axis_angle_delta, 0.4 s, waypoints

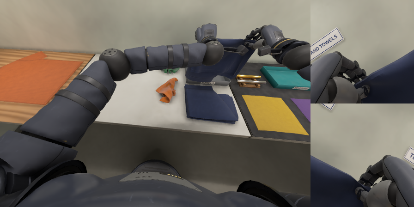R 679 -373 328, 73 14 -67, 67 0 74, 0, tips 17 46 120, 19 62 126, 4 60 125, -13 54 120, -28 57 109. L 681 -183 325, 73 -13 -67, -67 0 -74, 3, tips 17 -43 122, 22 -62 126, 4 -61 125, -12 -58 121, -28 -58 109. Base. Head 6 54. Camera 123 6 559, 58 6 -81, 10 -100 0

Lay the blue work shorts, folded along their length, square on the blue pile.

right position: 0.0 -1.0 -0.9; rotation: 0.08 -0.99 -0.14 0.4; gripper: 0.0; thumb: 0.3 2.2 -1.2; index: 0.1 -2.0 -0.8; middle: 0.0 -0.7 -0.3; ring: 0.1 -0.1 0.0; little: 0.0 0.1 0.0
left position: 0.0 -1.0 -0.8; rotation: -0.30 -0.94 -0.13 0.5; gripper: 0.0; thumb: 0.3 -2.7 -1.5; index: -0.2 2.1 -0.8; middle: 0.0 0.9 -0.4; ring: 0.0 0.1 0.0; little: 0.0 -0.1 0.0
base: 0.0 0.0 0.0
